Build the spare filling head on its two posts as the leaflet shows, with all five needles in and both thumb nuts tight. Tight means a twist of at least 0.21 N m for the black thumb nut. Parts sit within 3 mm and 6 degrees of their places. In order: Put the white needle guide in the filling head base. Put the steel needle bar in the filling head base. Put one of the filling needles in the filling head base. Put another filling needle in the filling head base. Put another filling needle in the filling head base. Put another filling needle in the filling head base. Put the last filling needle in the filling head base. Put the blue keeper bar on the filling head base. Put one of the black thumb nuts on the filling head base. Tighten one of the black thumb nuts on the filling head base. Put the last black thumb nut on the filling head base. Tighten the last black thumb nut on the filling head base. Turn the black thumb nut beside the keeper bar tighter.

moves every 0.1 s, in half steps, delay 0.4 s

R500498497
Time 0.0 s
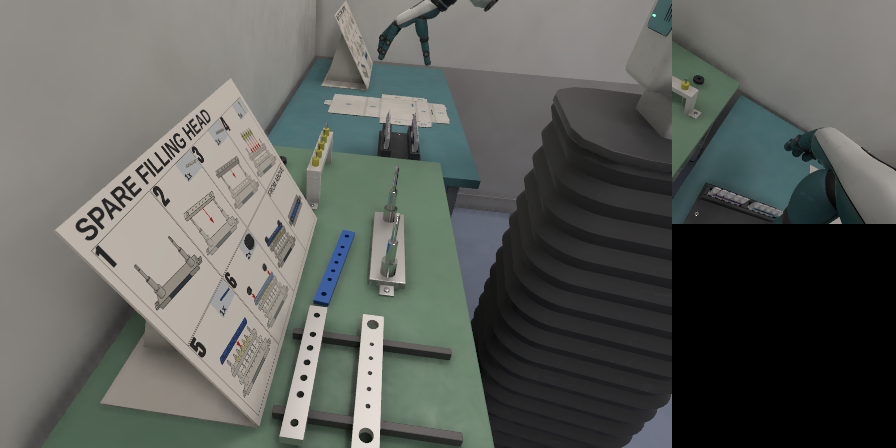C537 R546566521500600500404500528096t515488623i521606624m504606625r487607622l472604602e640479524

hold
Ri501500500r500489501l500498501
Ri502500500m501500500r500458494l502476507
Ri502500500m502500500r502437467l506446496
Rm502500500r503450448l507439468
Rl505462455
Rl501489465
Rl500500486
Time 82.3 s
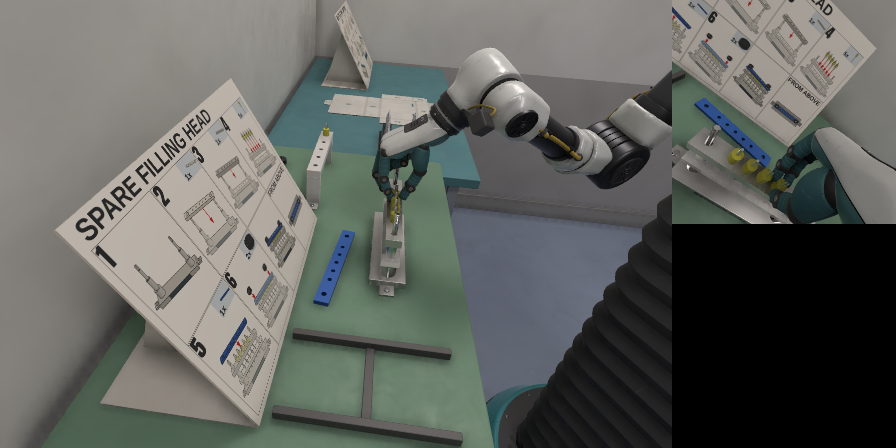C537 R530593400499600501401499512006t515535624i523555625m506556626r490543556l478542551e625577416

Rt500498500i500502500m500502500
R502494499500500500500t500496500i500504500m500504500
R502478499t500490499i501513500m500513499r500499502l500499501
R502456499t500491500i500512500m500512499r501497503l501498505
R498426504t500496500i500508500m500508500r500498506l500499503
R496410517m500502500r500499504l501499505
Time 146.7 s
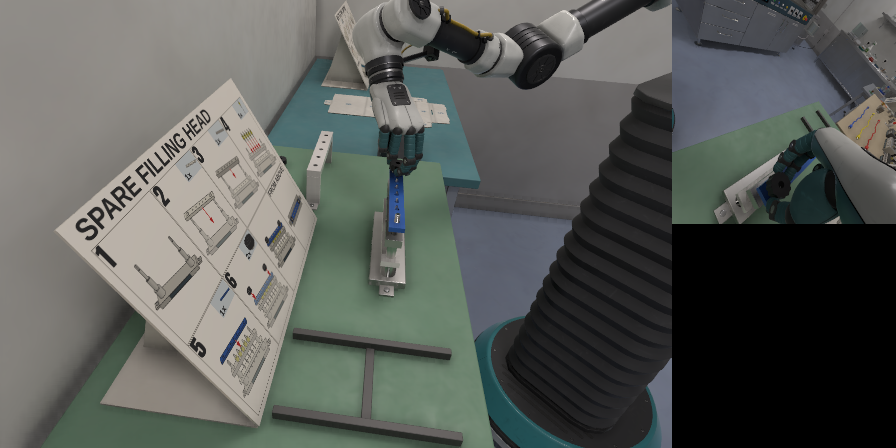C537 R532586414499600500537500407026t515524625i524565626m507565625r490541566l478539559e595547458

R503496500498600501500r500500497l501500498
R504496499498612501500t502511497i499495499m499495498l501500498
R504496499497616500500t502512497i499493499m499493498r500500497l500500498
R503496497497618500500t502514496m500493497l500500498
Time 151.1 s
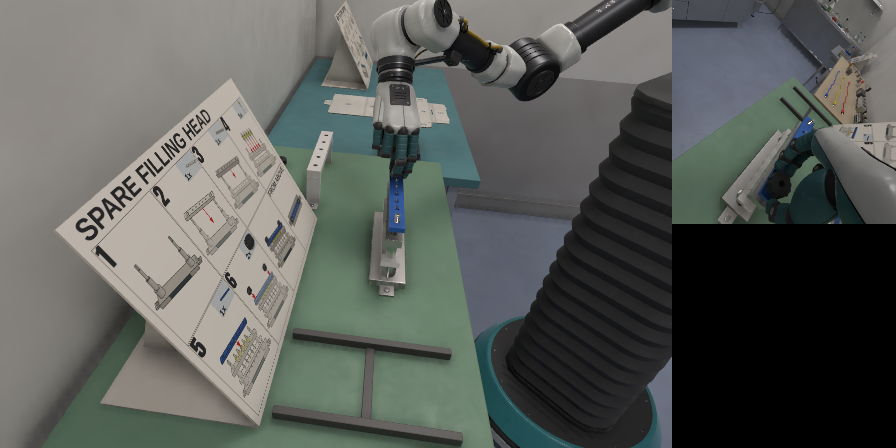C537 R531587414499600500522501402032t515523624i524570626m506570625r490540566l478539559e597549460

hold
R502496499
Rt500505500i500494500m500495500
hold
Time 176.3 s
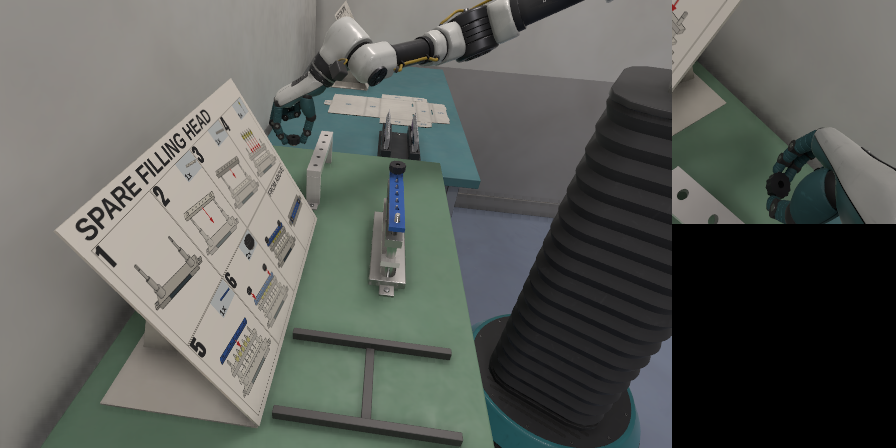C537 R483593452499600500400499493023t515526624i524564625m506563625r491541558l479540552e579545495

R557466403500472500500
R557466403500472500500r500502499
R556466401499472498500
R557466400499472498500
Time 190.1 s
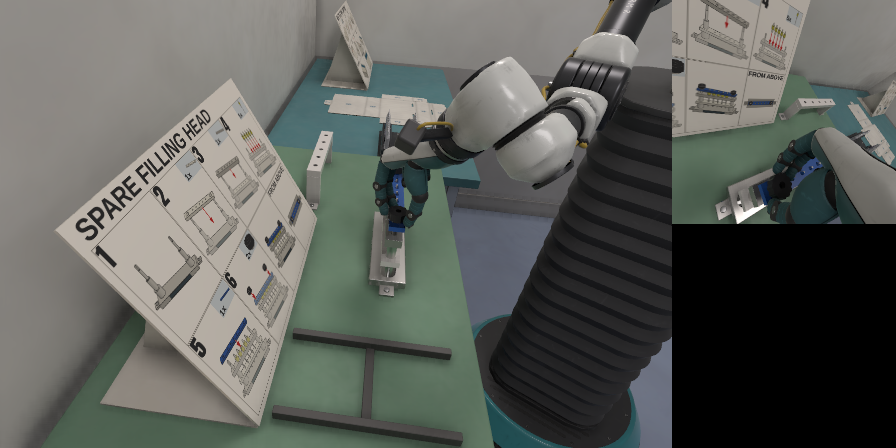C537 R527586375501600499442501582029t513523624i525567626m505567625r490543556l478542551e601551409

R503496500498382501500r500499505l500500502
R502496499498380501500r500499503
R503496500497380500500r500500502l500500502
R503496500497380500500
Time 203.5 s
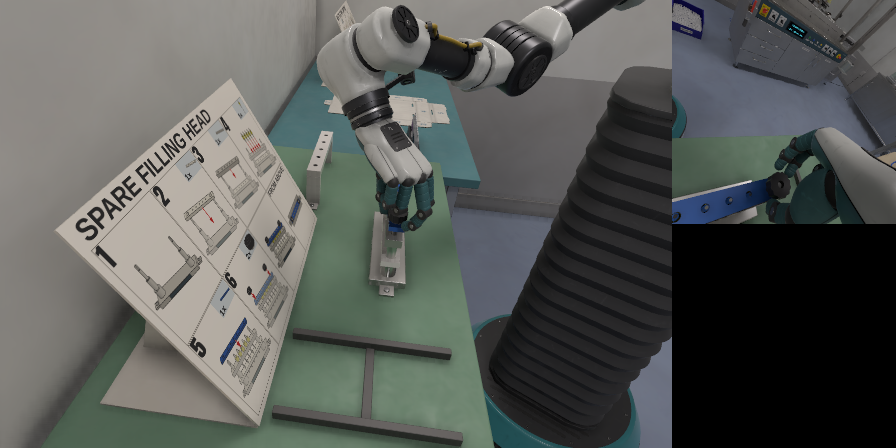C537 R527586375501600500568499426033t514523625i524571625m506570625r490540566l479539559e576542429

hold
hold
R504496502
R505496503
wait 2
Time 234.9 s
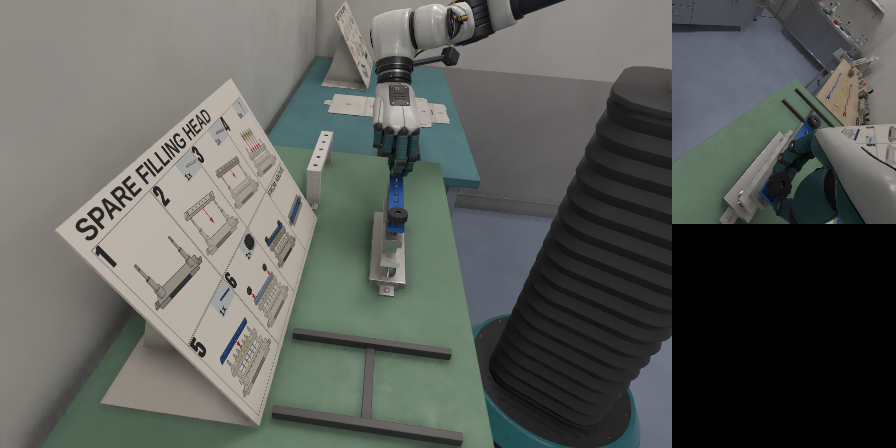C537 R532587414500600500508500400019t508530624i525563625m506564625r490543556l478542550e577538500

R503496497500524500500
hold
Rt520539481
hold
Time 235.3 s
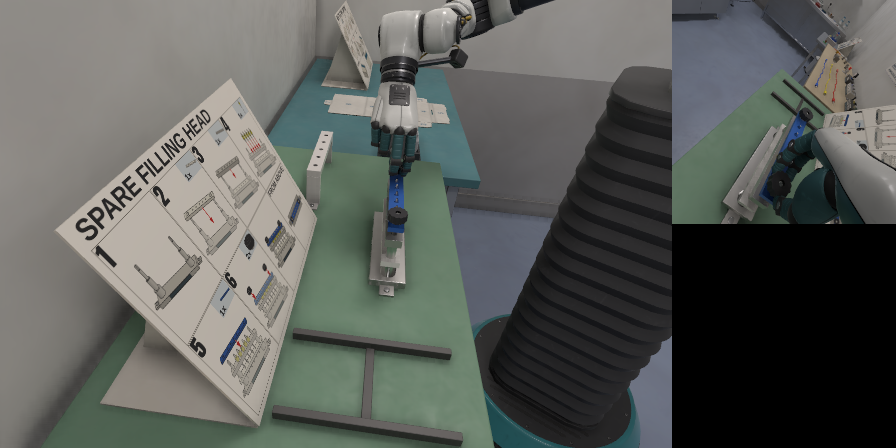C537 R532587414500600500488500401019t509530624i525563625m506564625r490543556l478542550e578535504

hold
R503496497501516502500
R503496497500530500500t520539480i497480492
R505496496500536500500
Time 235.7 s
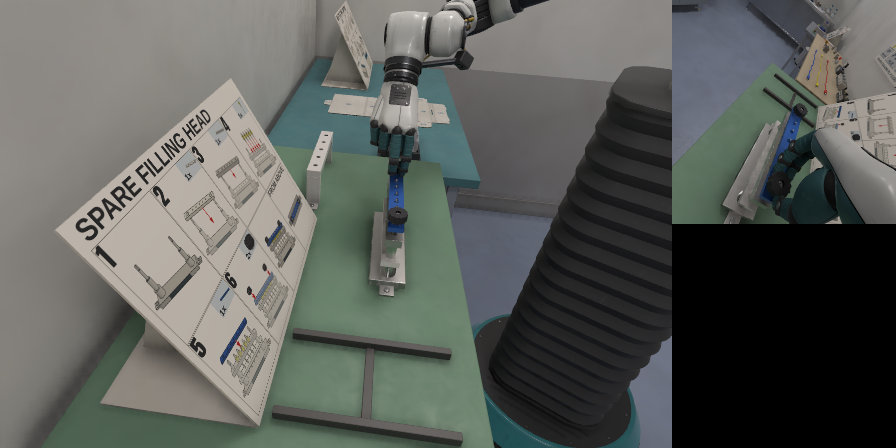C537 R531587414500600500484500401019t509530624i524564625m506564624r490543556l478542550e578534505

R505496496500534500500
R505494496500524500500
R505494496500512500500
hold
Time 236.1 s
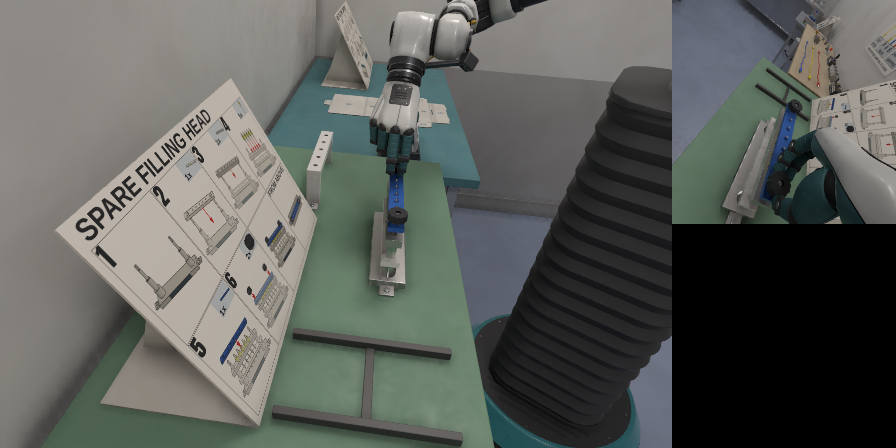C537 R531587414500600500470500405019t510530624i526564625m506563624r490543556l478542550e579534506

hold
R502496496500516500500t515539481m499483492
R502496496500530500500
R502496496500538500500
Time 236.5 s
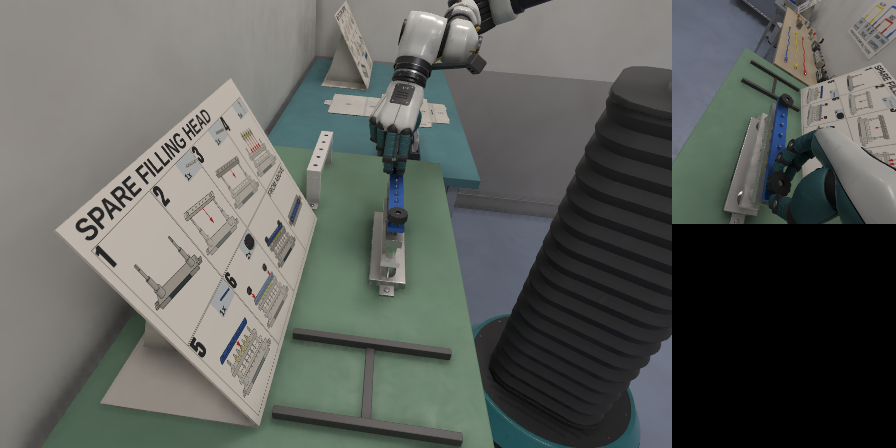C537 R532587414500600500461500408020t515529624i526564625m506564625r490543556l478542550e580535507

R502496496500536500500
R502496496500526500500
hold
hold
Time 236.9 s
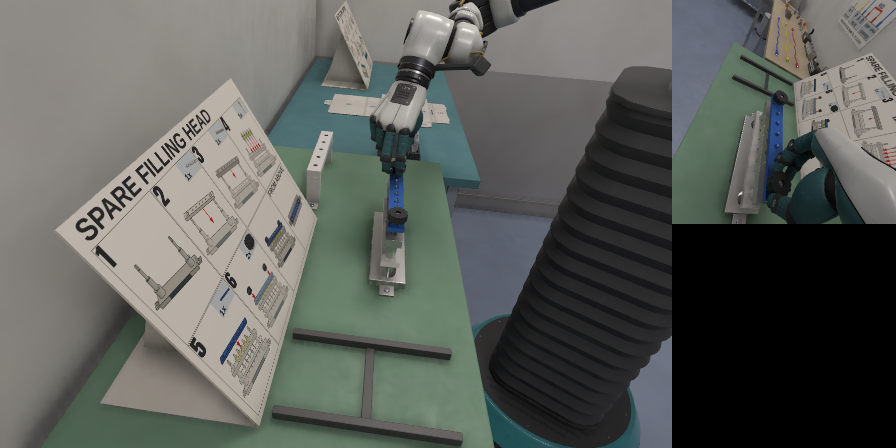C537 R532587414500600500448500415020t515529624i526564625m506565625r490543556l478542550e582539506

hold
R502496496501516502500
R502496496501530502500
R502496496500538500500
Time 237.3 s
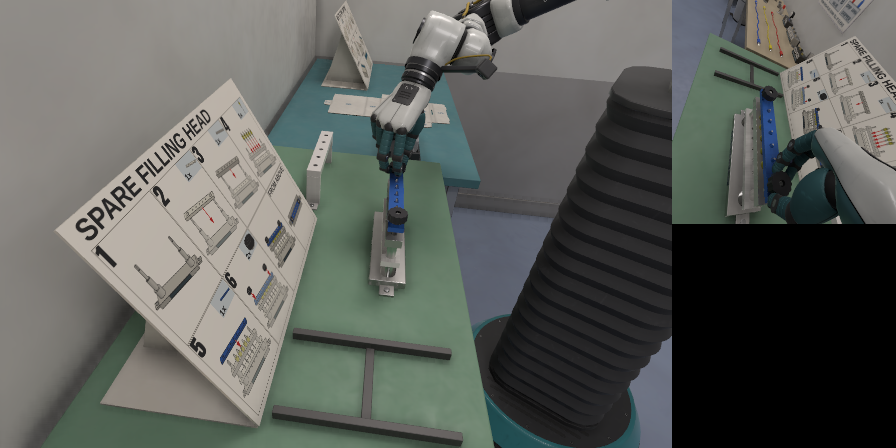C537 R532587414500600500440500420020t515529624i526563625m506565625r490543556l478542550e584543505

R500496497500536500500
R500496497500526500500
hold
hold
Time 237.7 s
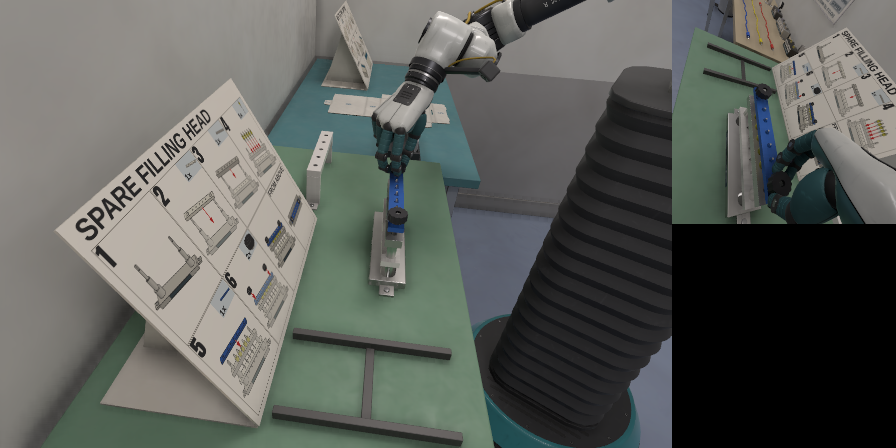C537 R532587414500600500429500430020t515529624i526563625m506565625r490543556l478542550e587550502

hold
R500496497501516502500
R500496497501530502500i494480492m499481492
R500496497500538500500
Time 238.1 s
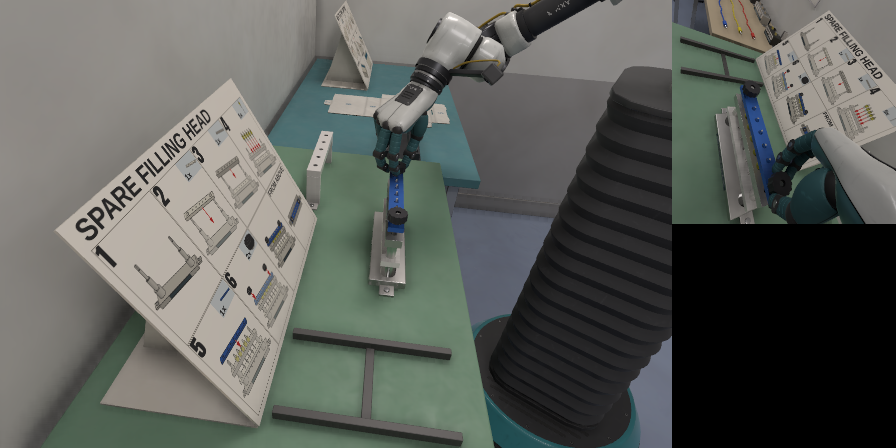C537 R532587414500600500422500437020t514529624i526563625m506566625r490543556l478542550e589554499

R497498500503538500500t510537482m499480491
R501498507503526500500t490514492i499487494m500484492
Rt489505499i500486495m500484493
hold
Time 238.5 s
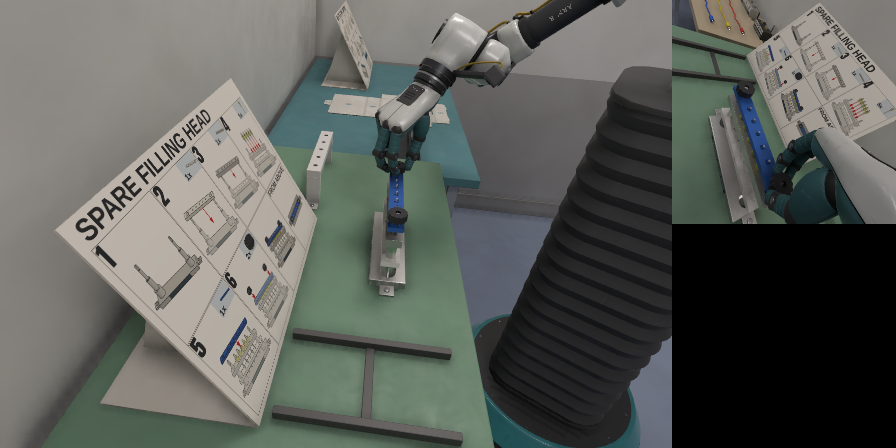C537 R532587413500600499414499449000t531549617i522560624m506564625r490543556l478542550e593561493

Rt490506498i499486495
Rt490507497i498484494m497483492
R509498508t494503500i498487495m498485493r500499501l500500501
R508498509503500497500t492488507i500497499m499495497r500498503l501498502
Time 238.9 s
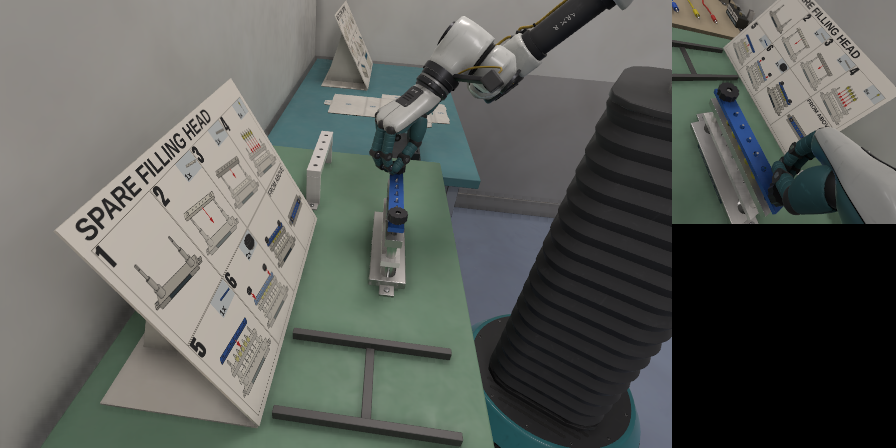C537 R531587413499600499409499458000t531559613i522558624m508560624r490543556l478542550e595565489

R508498509503498497500t489468510i501510502m501507500r500499505l501497505
Rt490465509i501515502m500511500r500498506l501498508
R506500508503496500500t490465508i501514501m500511500
Rt488467506i501507500m500506500r500500502
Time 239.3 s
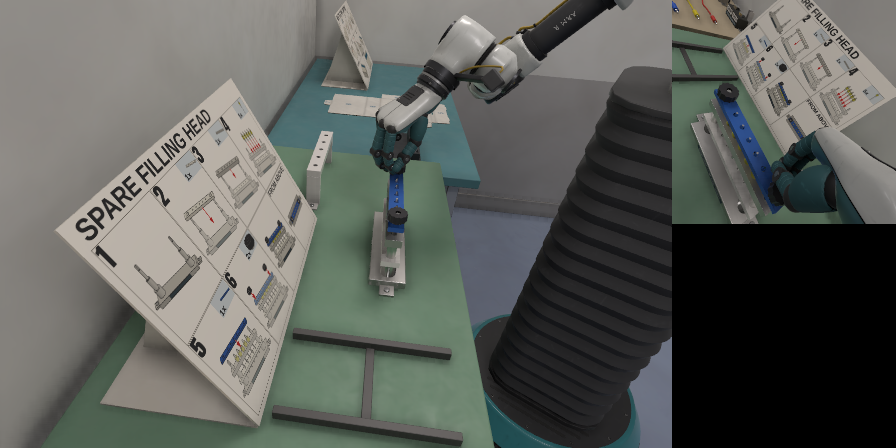C537 R531587413499600499409499458000t531559614i522558624m507561625r490542557l478541551e595565489

R501508507503494500500t486474503i501501500r500500502
R498500501502492499500t491495501i500499499m500499500r500500502
R502498499502492499500t497505501
Rt501508501r500500502
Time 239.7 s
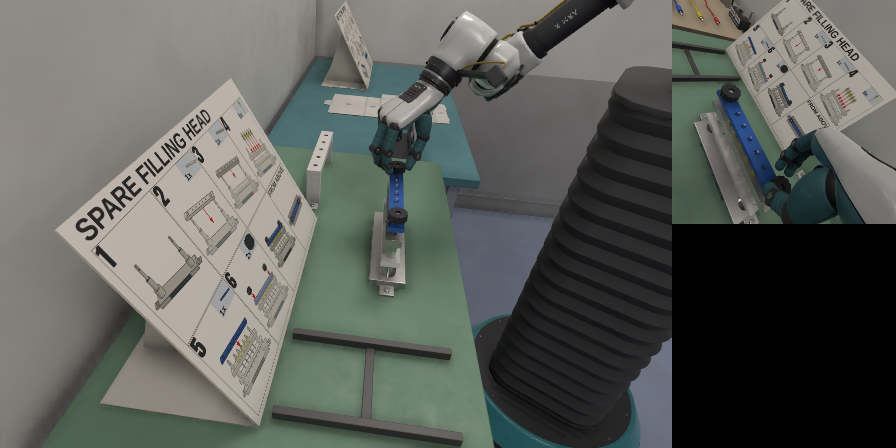C537 R532586414500600500410500457035t521523623i523573626m507573625r490541563l479539559e595564490

Rt502505500
Rt501503500
hold
hold
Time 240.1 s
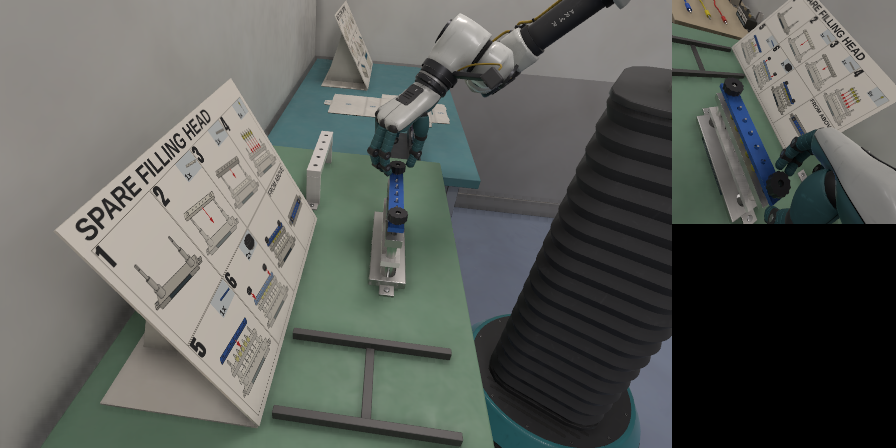C537 R532587414500600500412500453038t514519625i523572625m507572625r490541565l479539559e594562492

hold
R500498497
hold
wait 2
Rt500488500i500512501m500512501
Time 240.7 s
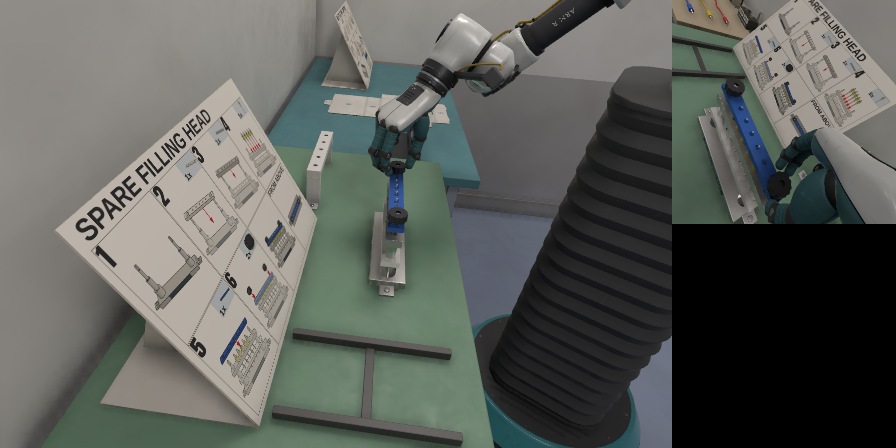C537 R532587414500600500412500453035t515522625i523572625m507572625r490541566l479539559e593562492

R502498496500502500500t500482500i500517501m500517501
Rm500515500
hold
R502496499501498502500
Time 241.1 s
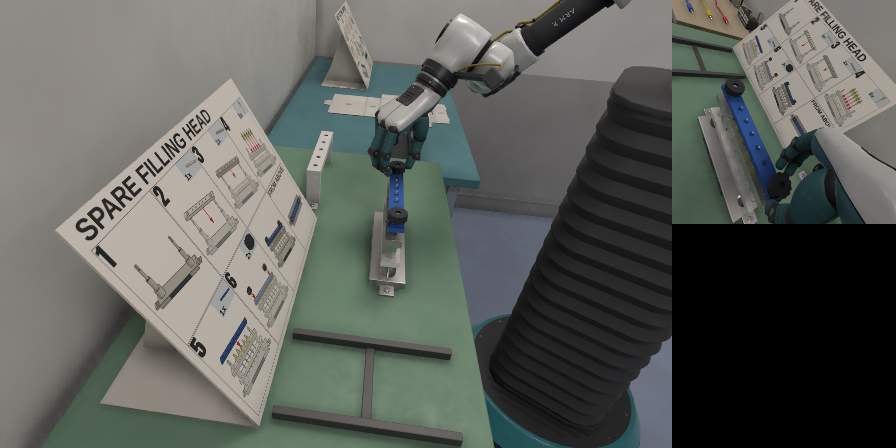C537 R532587414500600500412500453040t515520625i523575625m507575625r490541566l479539559e593562491

R502494499
R503480500
R504462499
R509436498
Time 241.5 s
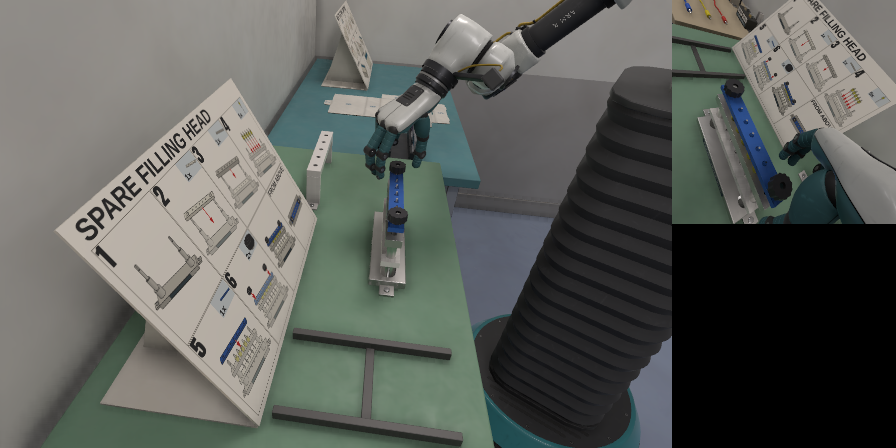C537 R532587414500600500412500453070t515504625i523589626m507589625r490541566l479539559e594563490

R517418496500504500500
R540422492500508500500
R561440488498512501500
R562462490500512500500
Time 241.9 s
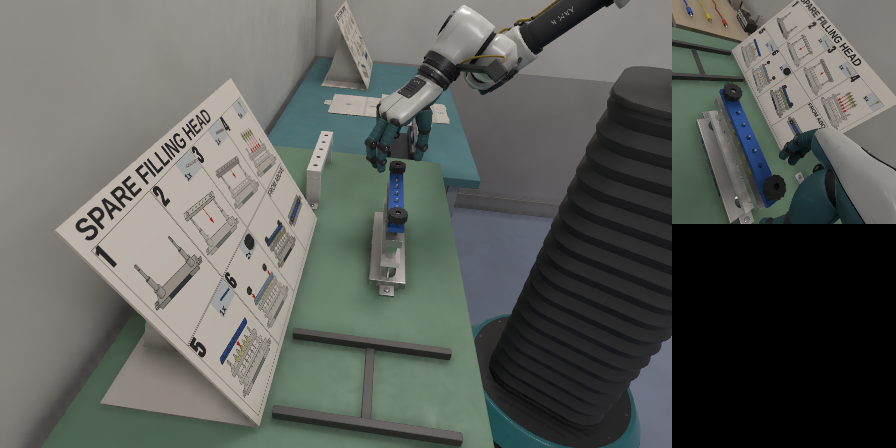C537 R532580414500600501412500453070t515504625i523589626m507589625r490541566l479539559e590559492

R548478491500510500500
R526490494
hold
hold
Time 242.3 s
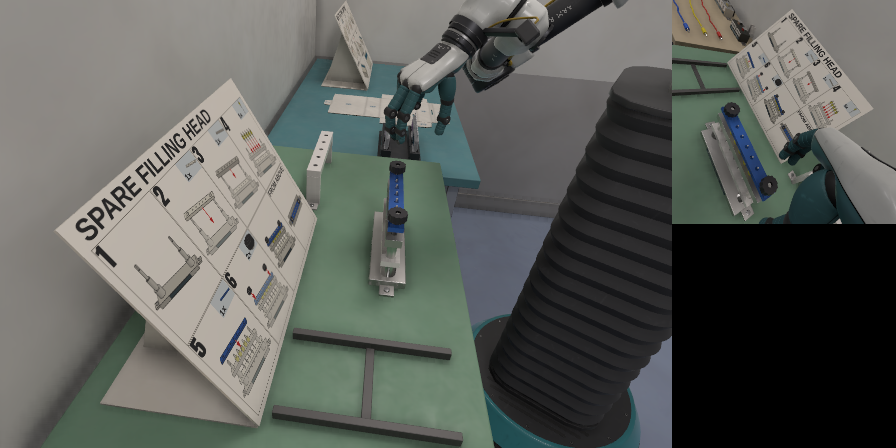C537 R541568413499600500409499459070t515504625i523589626m507589625r490541566l479539559e591562486

hold
hold
hold
hold
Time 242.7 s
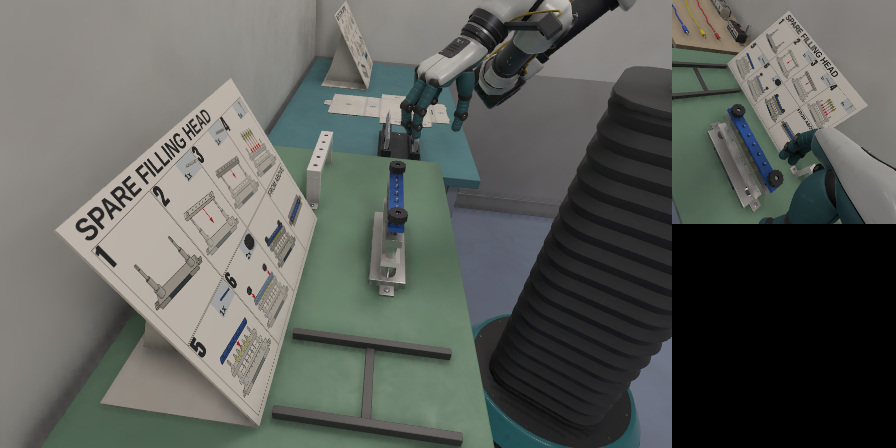C537 R544567413499600500408499461070t515504625i523589626m507589625r490541566l479539559e593566482

R503496495
hold
hold
hold
hold
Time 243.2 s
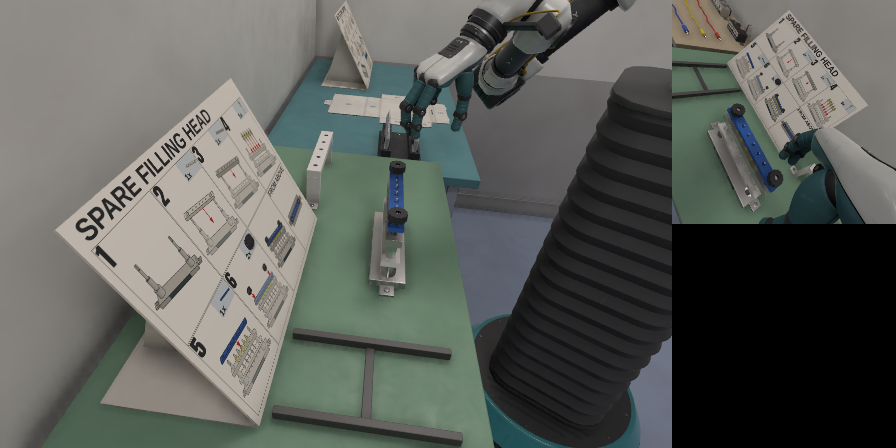C537 R544567413499600500408499461070t515504625i523589626m507589625r490541566l479539559e593566482

hold
hold
hold
hold
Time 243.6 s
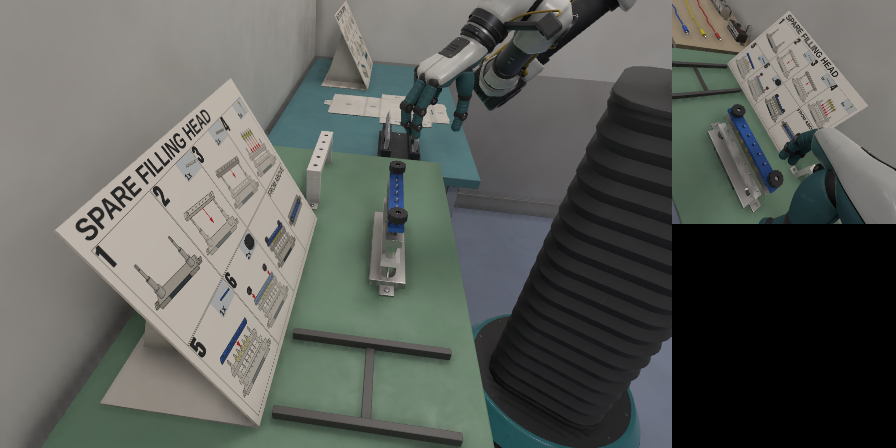C537 R544567412499600500408499461070t515504625i523589626m507589625r490541566l479539559e594566481

hold
hold
hold
hold
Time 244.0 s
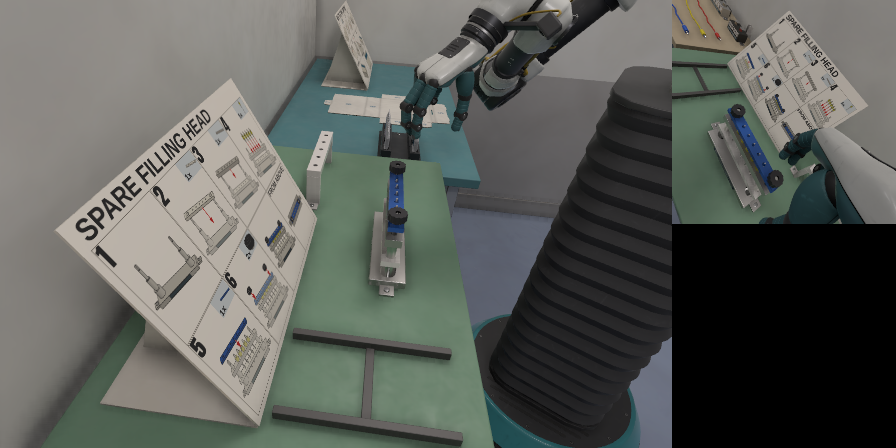C537 R544567412499600500408499461070t515504625i523589626m507589625r490541566l479539559e594566481

hold
hold
hold
hold
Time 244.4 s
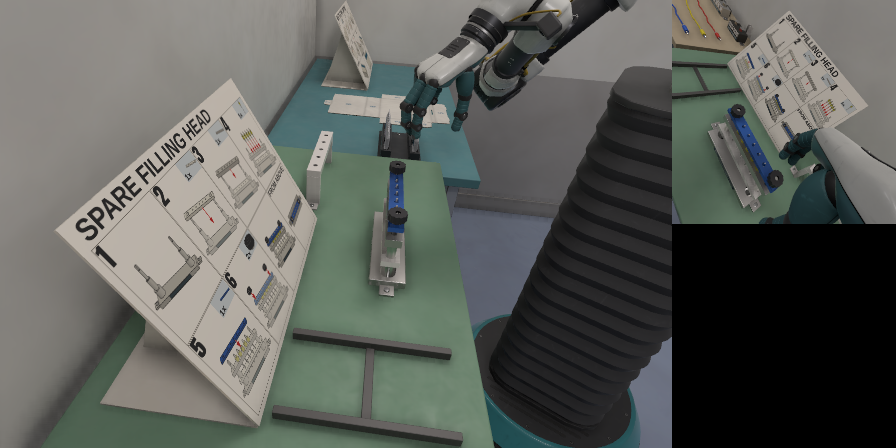C537 R544567412499600500408499461070t515504625i523589626m507589625r490541566l479539559e594566481

done
